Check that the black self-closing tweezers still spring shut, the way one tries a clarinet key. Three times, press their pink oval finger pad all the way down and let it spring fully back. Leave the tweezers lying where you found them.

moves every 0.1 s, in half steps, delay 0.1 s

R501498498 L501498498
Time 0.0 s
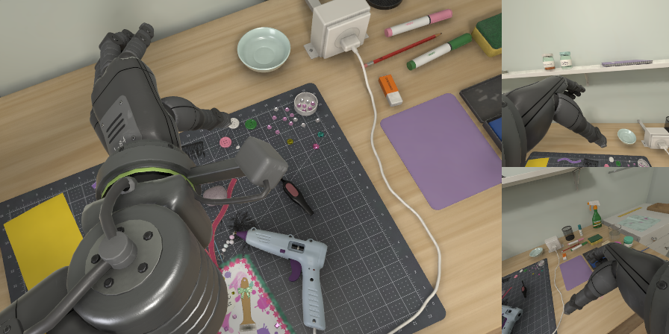C566 R596622286426564522535509593081t513490603i518589604m503590605r489590602l476588586e662627201 L480582307526568569567539437081t513510603i518411604m503411605r489410602l476412586e430568209

Lt506497501i500497499m500499500
Lt531478501i501492497m500492499r500497499
Lt549452489i503479488m500481496r499489496l498496498
Lt543430472i504473481m500470487r497477487l495492494
Lt511424460i504477481m500471483r496474483l492487488
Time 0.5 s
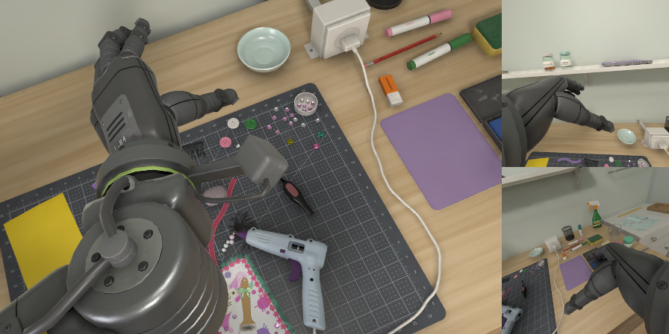C566 R596622286426564522535509593081t513490603i518589604m503590605r489590602l476588586e662627201 L480582307526568569567539436077t542492604i519403601m503402604r489406601l476412585e430568209

Lt489445468i502486486m500484489l492488488
Li501497497m500492493r499492493l495493493
Lt489492497i499501501r500497497
Lt495505505i494521516m500518512r500508507l499501501
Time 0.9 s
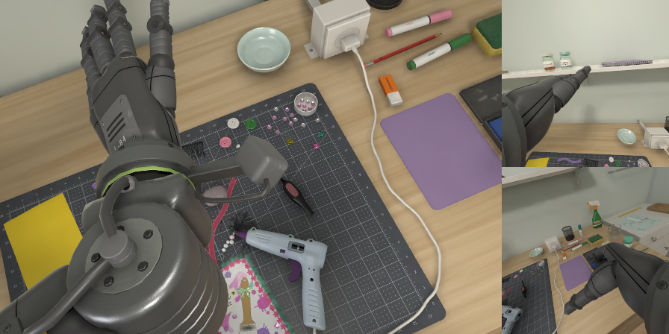C566 R596622286426564522535509593081t513490603i518589604m503590605r489590602l476588586e662627201 L480582307526568569567539436027t554417564i522381584m503375590r486381585l468400576e430568209

Lt493517510i492550524m500564513r502542517l501520511
Lt485529509i494568518m501585484r504577500l509553506
Lt475537501i497555506m502566464r505574467l513563481
Lt476532496m502529465r505544455l510546465
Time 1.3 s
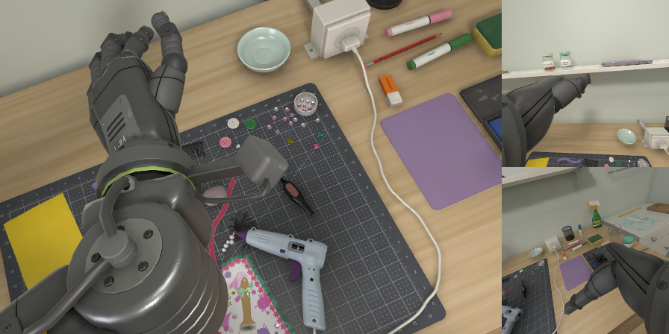C566 R596622286426564522535509593081t513490603i518589604m503590605r489590602l476588586e662627201 L480582307526568569567539436000t543430574i514425608m503434602r487422601l471423588e430568209

Lt483519495m501506485l506517468
Lt493508497i500503499m500501496l503501485
Lt496504498i500502500m500501495r500500497l501499494
L503508497501504503500t498503498i501504499
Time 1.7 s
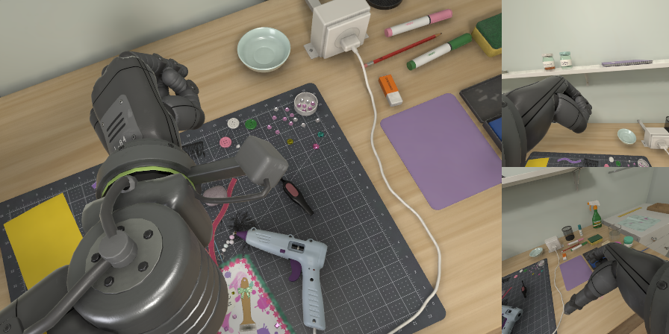C566 R596622286426564522535509593081t513490603i518589604m503590605r489590602l476588586e662627201 L480582307526568569567539436000t520460569i514456606m505463567r492466557l481468552e430568209

L509524499501510507500m500500497l500500499
L516546502500516511500
L523566507500524517500i500501500
L529584509500530522500
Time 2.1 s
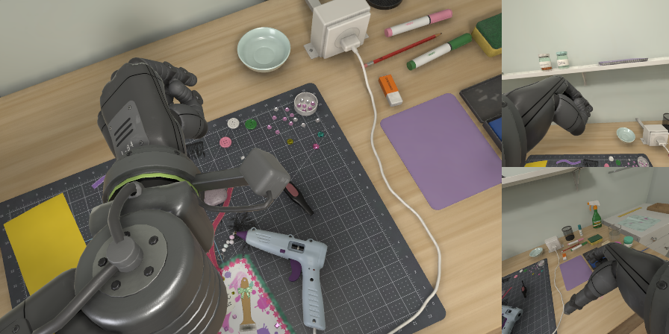C566 R596622286426564522535509593081t513490603i518589604m503590605r489590602l476588586e662627201 L481586307527569568562541434000t518462567i515459605m505463563r491466556l481467550e430570209

L534594511501534524500
L538600513500536526500
L540602514500538526500
L540604512500538526500
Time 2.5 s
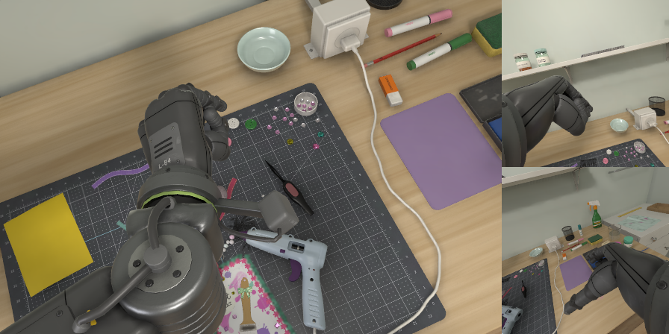C566 R596622286426564522535509593081t513490603i518589604m503590605r489590602l476588586e662627201 L487601310529572563543549424000t518462567i515460605m505463563r491466556l481467550e428575214

L540604512500538526500
L539604511500538526500
L538604513500538526500
L536604512500538526500
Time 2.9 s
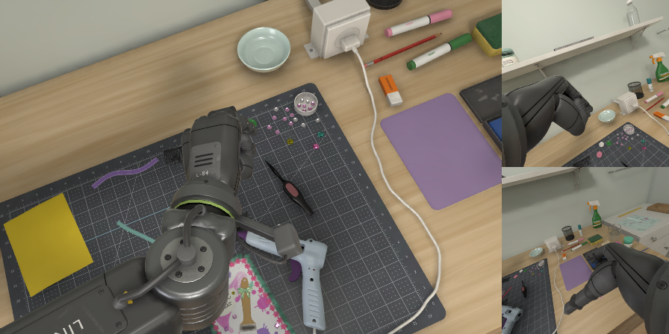C566 R596622286426564522535509593081t513490603i518589604m503590605r489590602l476588586e662627201 L494619312531577556517554417000t518462567i515460605m505463563r491466556l481467550e426582222

L534604511500538526500
L533604509500536526500
L531606508500536526500
L527602507500536526500
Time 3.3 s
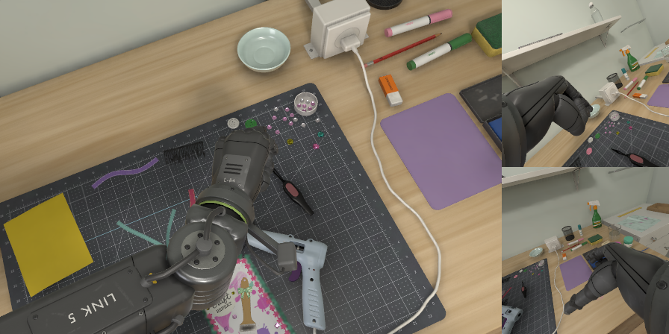C566 R596622286426564522535509593081t513490603i518589604m503590605r489590602l476588586e662627201 L500638315530582549489554417000t518462567i515460605m505463563r491466556l481467550e427590231

L523596507501534524500
L519582506500530522500
L516570504500524517500
L511552500501518513500
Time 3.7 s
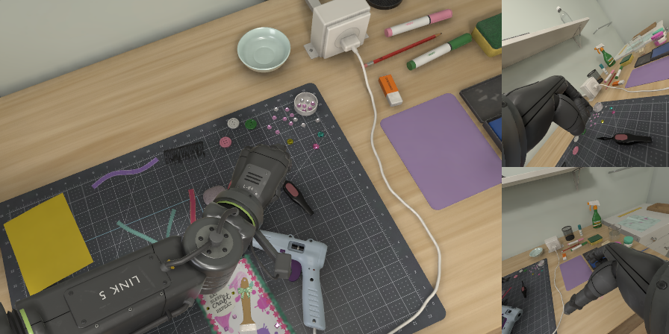C566 R596622286426564522535509593081t513490603i518589604m503590605r489590602l476588586e662627201 L504655316528586543465551421000t518462567i515460605m505463563r491466556l481467550e428599238

L507538499501512509500
L504522500501508507500
L503510499
hold
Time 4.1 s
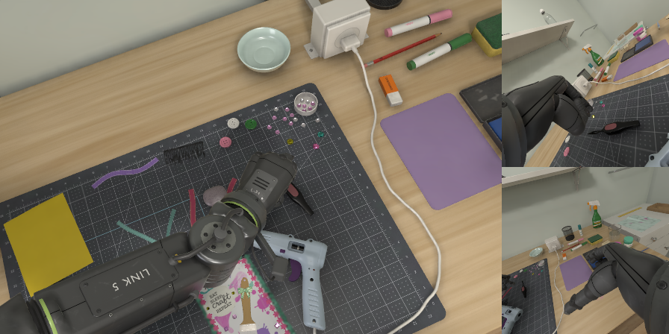C566 R596622286426564522535509593081t513490603i518589604m503590605r489590602l476588586e662627201 L505663317526587541455549425000t518462567i515460605m505463563r491466556l481467550e429603240

L499500497500500500500
hold
hold
L501498498
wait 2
L501508498
L503522499
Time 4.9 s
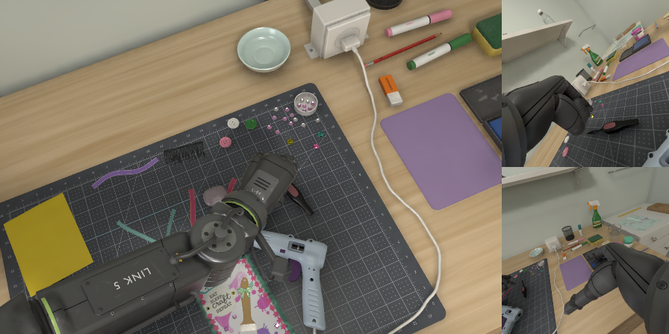C566 R596622286426564522535509593081t513490603i518589604m503590605r489590602l476588586e662627201 L505663317525588541454548425000t518462567i515460605m505463563r491466556l481467550e429604241

L503538499
L504548500
L503548499
L503540499
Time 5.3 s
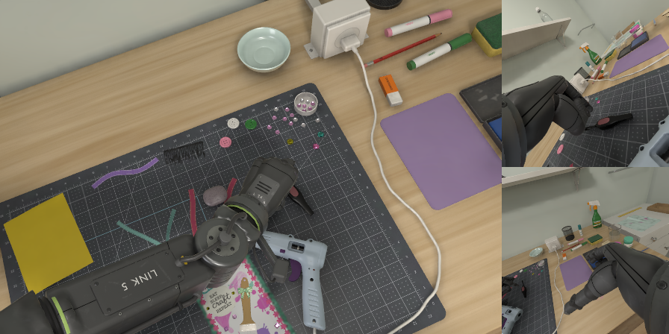C566 R596622286426564522535509593081t513490603i518589604m503590605r489590602l476588586e662627201 L506668317526588541454548425000t518462567i515460605m505463563r491466556l481467550e430607242

L501530498
L501524498
L499520497
L499520497
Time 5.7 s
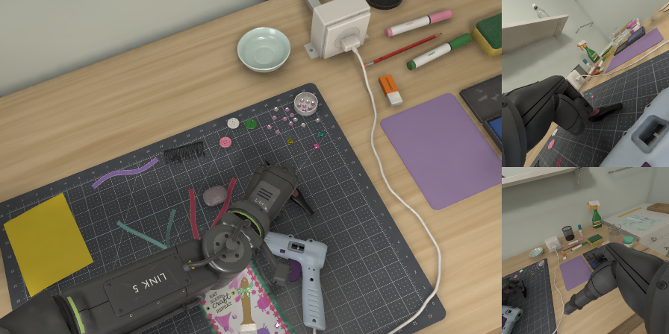C566 R596622286426564522535509593081t513490603i518589604m503590605r489590602l476588586e662627201 L506675317526588541454548426000t518462567i515460605m505463563r491466556l481467550e431611244

L499516497
L501514498
hold
Li500502499
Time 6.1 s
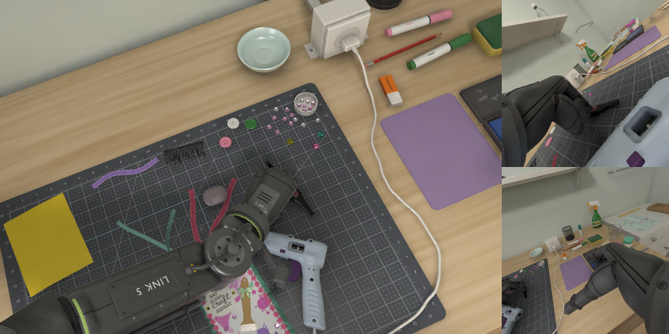C566 R596622286426564522535509593081t513490603i518589604m503590605r489590602l476588586e662627201 L506677317526587542454549426000t518462567i514458605m505463563r491466556l481467550e432612244

L500510500i500503499
hold
Li500503499
Li501504499
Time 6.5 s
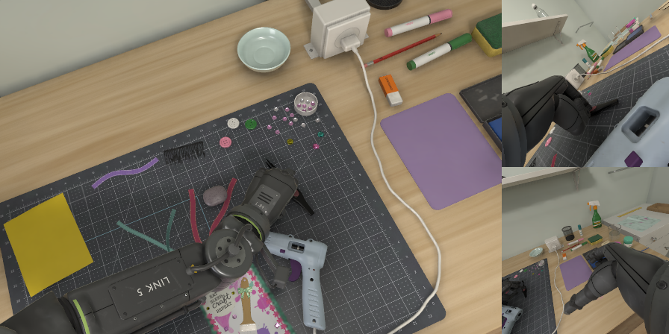C566 R596622286426564522535509593081t513490603i518589604m503590605r489590602l476588586e662627201 L506677317526587542454549426000t518462567i514457606m505463563r491466556l481467550e432612244

Li501505498
hold
L500506500
L498502499i501509497
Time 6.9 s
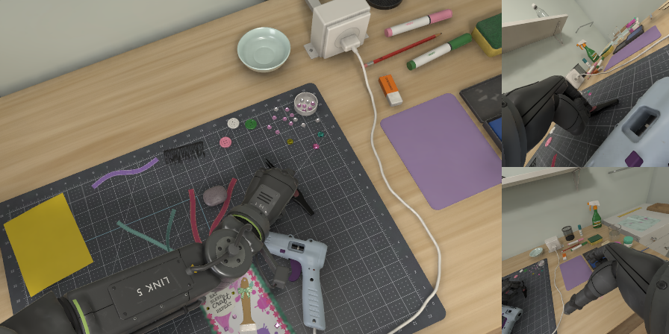C566 R596622286426564522535509593081t513490603i518589604m503590605r489590602l476588586e662627201 L506677317526587542454549426000t518462567i514457605m505463563r491466556l481467550e432612244

L498494499i501507498
L499484497i501507498
L501476498
L501474498
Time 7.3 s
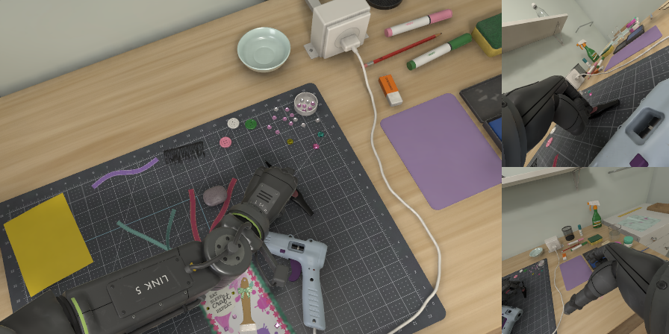C566 R596622286426564522535509593081t513490603i518589604m503590605r489590602l476588586e662627201 L506677317525587541454549426000t518462567i514460605m505463563r491466556l481467550e431611244

Li500501500
L501494498i500499500
L501508498
L501518498
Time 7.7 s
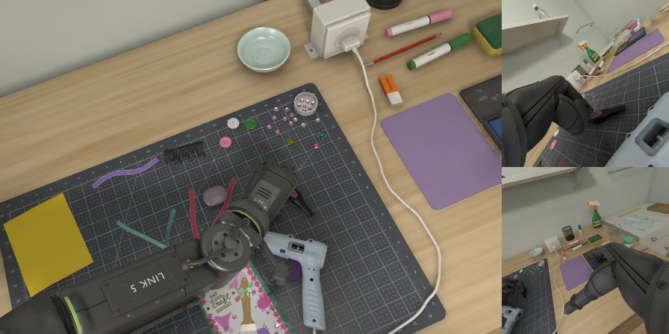C566 R596622286426564522535509593081t513490603i518589604m503590605r489590602l476588586e662627201 L506673317525588541454548425000t518463567i515462604m505463563r491466556l481467550e431610243

L499522497
L499522497
L501516498
L501512498
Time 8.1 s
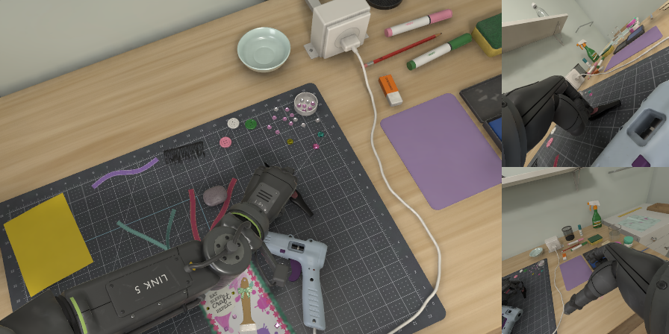C566 R596622286426564522535509593081t513490603i518589604m503590605r489590602l476588586e662627201 L506677317526587541454548426000t518463567i515462604m505463563r491466556l481467550e431612244

L501508498i500499500
L501504498
L501494498i500499500
L501484498
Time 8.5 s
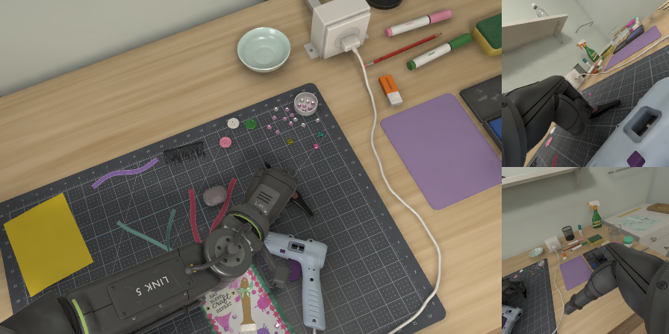C566 R596622286426564522535509593081t513490603i518589604m503590605r489590602l476588586e662627201 L506677317525587541454549426000t518463567i515461604m505463563r491466556l481467550e432612244

L501476498
L501474498i499498501
Li499499500
L501496498i500498501
